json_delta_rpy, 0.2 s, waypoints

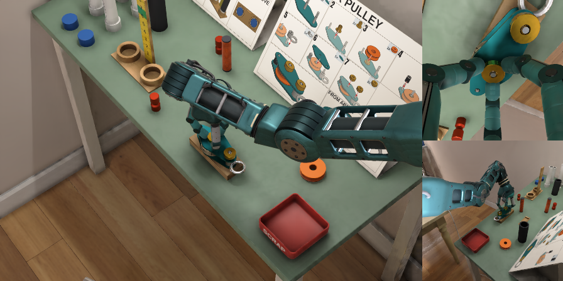R 602 73 64, -1 0 -100, 10 100 0, 22, tips 0 -19 152, 17 10 152, -16 9 151. Base. Camera -105 724 1316, 45 -41 -80, -70 -71 -3

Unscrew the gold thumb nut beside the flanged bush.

{"arm": {"position": {"x": 0.1, "y": 0.0, "z": 0.9}, "rotation": {"roll": -0.2, "pitch": -0.5, "yaw": 24.5}, "grip": 0.05, "thumb": {"thumb_x": 0.0, "thumb_y": 5.1, "thumb_z": -2.0}, "index": {"index_x": -8.7, "index_y": -4.8, "index_z": -3.8}, "middle": {"middle_x": 6.5, "middle_y": -3.7, "middle_z": -2.8}}}
